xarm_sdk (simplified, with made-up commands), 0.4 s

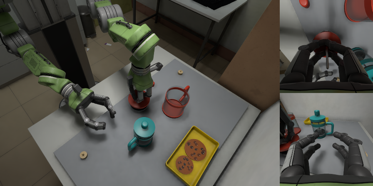R 577 -150 87, 95 20 -24, 20 -98 0, 36, tips 18 -26 147, 18 26 147, -18 26 147, -18 -26 147. L 582 7 76, 1 0 -100, 97 -24 1, 0, tips 19 1 144, 18 -8 145, -18 -4 145, -18 4 145. Base. Camera 825 -265 600, -39 44 -81, 71 70 4
right.set_servo_cartesian([577.1, -150.0, 87.4, -179.3, -76.3, 11.0])
right.set_gripper_position(245)
right.move_thumb(18.5, -26.2, 146.7)
right.move_index(18.4, 26.2, 146.7)
right.move_middle(-18.4, 25.7, 147.2)
right.move_ring(-18.4, -25.6, 146.8)
left.set_servo_cartesian([581.8, 6.8, 75.6, 179.4, 0.1, 75.9])
left.set_gripper_position(0)
left.move_thumb(18.6, 1.4, 144.3)
left.move_index(18.4, -7.5, 144.7)
left.move_middle(-18.4, -4.3, 145.1)
left.move_ring(-18.4, 4.4, 145.1)
base.move(0.0, 0.0, 0.0)

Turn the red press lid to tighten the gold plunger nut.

right.set_servo_cartesian([578.5, -149.8, 86.4, -179.2, -76.2, 10.9])
right.set_gripper_position(244)
right.move_thumb(18.5, -26.3, 146.7)
right.move_index(18.4, 26.3, 146.7)
right.move_middle(-18.4, 25.8, 147.1)
right.move_ring(-18.4, -24.9, 146.7)
left.set_servo_cartesian([582.5, 7.5, 72.3, 179.7, 0.0, 32.4])
left.move_thumb(18.5, -27.4, 123.4)
left.move_index(18.4, 35.5, 111.7)
left.move_middle(-18.4, 39.7, 109.7)
left.move_ring(-18.4, -39.5, 109.6)
base.move(0.2, 0.0, 0.0)
